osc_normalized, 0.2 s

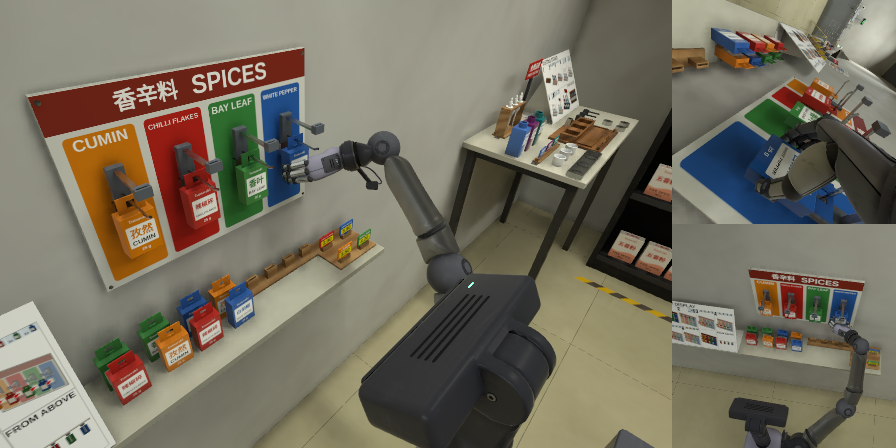R 619 -270 1095, 92 -1 -39, 0 100 -2, 54, tips 13 7 104, 17 73 105, 3 73 105, -10 73 102. Base. Camera 32 271 1522, 53 -61 -58, -73 -68 4

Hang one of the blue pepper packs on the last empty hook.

[-0.006, -0.001, -0.008, 0.000, 0.000, 0.000, -0.32, 0.004, -0.057, 0.003, 0.000, 0.032, 0.000, 0.002, 0.019, 0.004, -0.001, 0.016, 0.000, 0.000, 0.000, 0.000]
